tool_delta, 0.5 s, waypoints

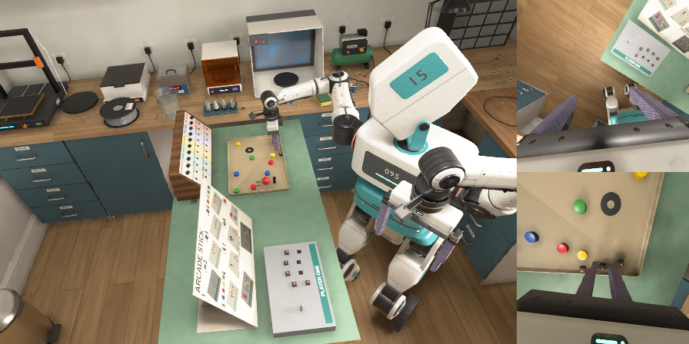R 10 1105 1243, 10 99 0, 2 0 100, 28. L 295 728 443, 0 100 0, -70 0 72, 128. Base. Camera 1951, -5 72 70, 100 7 0

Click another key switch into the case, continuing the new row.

R500500501500500500472 L500500499 B500500500
